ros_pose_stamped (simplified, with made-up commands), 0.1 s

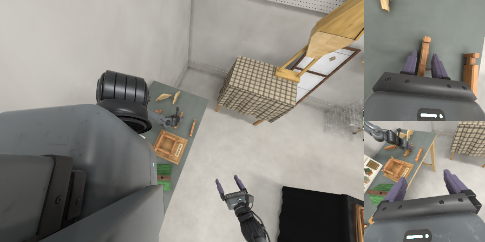R 396 -29 334, -8 81 -58, 100 6 -5, 94. L 197 485 37, 26 47 -84, 87 -49 0, 38. Base. Camera 166 56 1043, 4 36 -93, 99 -11 0
right_pose: {position: {x: 0.3957, y: -0.0291, z: 0.3336}, orientation: {x: -0.617, y: -0.639, z: -0.298, w: 0.350}}
right_gripper: {position: 0.0940}
left_pose: {position: {x: 0.1971, y: 0.4852, z: 0.0367}, orientation: {x: -0.827, y: -0.486, z: -0.244, w: 0.143}}
left_gripper: {position: 0.0381}
base: {forward: 0.0000, left: 0.0000, turn_left: 0.000}

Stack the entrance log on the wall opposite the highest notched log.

right_pose: {position: {x: 0.3955, y: -0.0291, z: 0.3336}, orientation: {x: -0.617, y: -0.639, z: -0.298, w: 0.350}}
left_pose: {position: {x: 0.1984, y: 0.4876, z: 0.0320}, orientation: {x: -0.827, y: -0.486, z: -0.244, w: 0.143}}
base: {forward: 0.0001, left: -0.0001, turn_left: 0.000}
